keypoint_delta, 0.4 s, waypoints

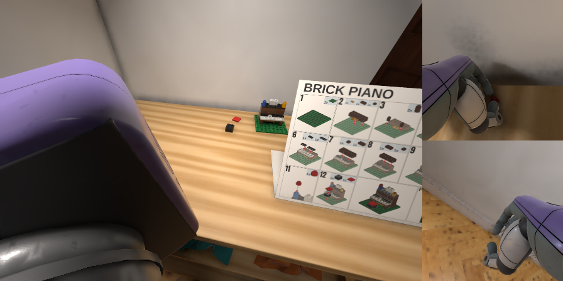R 528 66 -346, 1 100 0, 98 0 -18, 7, tips 17 31 107, 18 63 108, 6 44 74, -10 40 66. L -494 387 409, 0 100 0, 92 0 40, 5, tips 18 -32 107, 18 -62 108, 6 -44 75, -10 -40 66. Base. Head 60 40. Camera 393, 0 64 76, 100 0 0

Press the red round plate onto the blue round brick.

R500500500505500498496500500t500501500i500500500m500500500r500500500 L500502500494500498505500502t500495500i501505500m500501500r500500500 B500500500
